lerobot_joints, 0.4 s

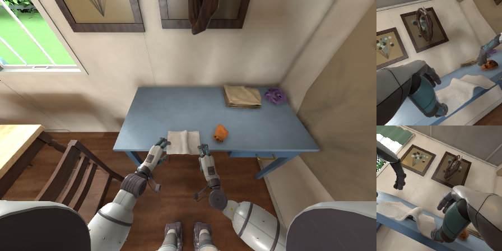R joints -8 37 -47 118 -91 -46 113, 426 -73 852, 81 20 -56, 57 1 82, 59, tips 21 18 153, 30 97 155, 5 98 155. L joints -23 22 -10 125 12 -12 10, 442 130 865, 61 -31 -73, -73 15 -67, 62, tips 21 -17 153, 30 -99 155, 6 -100 155. Torso joints 570. Base. Head 0 52. Camera 100 0 1542, 62 0 -79, 0 -100 0
{"right_j1.pos": -8.0, "right_j2.pos": 37.3, "right_j3.pos": -46.9, "right_j4.pos": 117.6, "right_j5.pos": -91.1, "right_j6.pos": -46.1, "right_j7.pos": 112.6, "right_grip.pos": 50, "right_thumb_x.pos": 21.0, "right_thumb_y.pos": 17.7, "right_thumb_z.pos": 153.2, "right_index_x.pos": 29.9, "right_index_y.pos": 97.5, "right_index_z.pos": 154.6, "right_middle_x.pos": 5.5, "right_middle_y.pos": 97.7, "right_middle_z.pos": 154.9, "left_j1.pos": -23.0, "left_j2.pos": 21.8, "left_j3.pos": -10.4, "left_j4.pos": 124.9, "left_j5.pos": 11.5, "left_j6.pos": -11.6, "left_j7.pos": 9.8, "left_grip.pos": 52, "left_thumb_x.pos": 21.4, "left_thumb_y.pos": -16.8, "left_thumb_z.pos": 153.4, "left_index_x.pos": 29.9, "left_index_y.pos": -98.5, "left_index_z.pos": 154.7, "left_middle_x.pos": 5.8, "left_middle_y.pos": -100.1, "left_middle_z.pos": 154.7, "t1.pos": 569.7, "forward.pos": 0.0, "left.pos": 0.0, "turn_left.pos": 0.0, "pan.pos": 0.1, "tilt.pos": 52.1}

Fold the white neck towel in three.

{"right_j1.pos": -7.1, "right_j2.pos": 35.3, "right_j3.pos": -48.8, "right_j4.pos": 113.6, "right_j5.pos": -96.5, "right_j6.pos": -47.7, "right_j7.pos": 117.5, "right_grip.pos": 50, "right_thumb_x.pos": 21.1, "right_thumb_y.pos": 17.5, "right_thumb_z.pos": 153.2, "right_index_x.pos": 29.8, "right_index_y.pos": 97.2, "right_index_z.pos": 154.6, "right_middle_x.pos": 5.5, "right_middle_y.pos": 97.8, "right_middle_z.pos": 154.8, "left_j1.pos": -27.5, "left_j2.pos": 10.0, "left_j3.pos": -7.8, "left_j4.pos": 115.8, "left_j5.pos": 5.5, "left_j6.pos": 11.9, "left_j7.pos": 5.0, "left_grip.pos": 50, "left_thumb_x.pos": 21.4, "left_thumb_y.pos": -18.7, "left_thumb_z.pos": 153.4, "left_index_x.pos": 29.9, "left_index_y.pos": -98.1, "left_index_z.pos": 154.7, "left_middle_x.pos": 5.8, "left_middle_y.pos": -98.7, "left_middle_z.pos": 154.7, "t1.pos": 569.7, "forward.pos": 0.0, "left.pos": 0.0, "turn_left.pos": 0.0, "pan.pos": 0.2, "tilt.pos": 52.1}
